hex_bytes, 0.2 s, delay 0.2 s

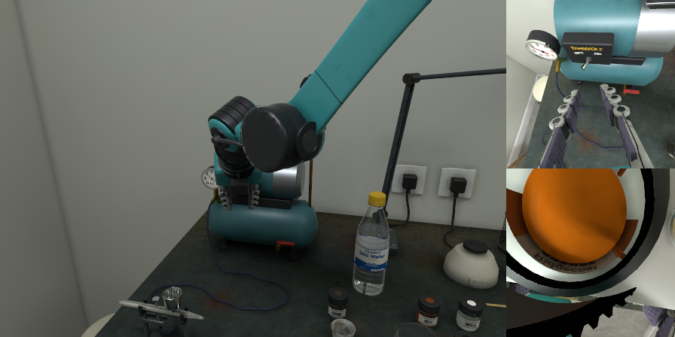R 832 127 539, 0 100 0, 96 0 -26, 116. L -33 310 674, -2 78 62, 100 -1 5, 35. Camera 490, -1 33 94, 100 2 0

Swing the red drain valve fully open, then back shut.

8017FE8008008007FF0006C99A884A87D790754B1B
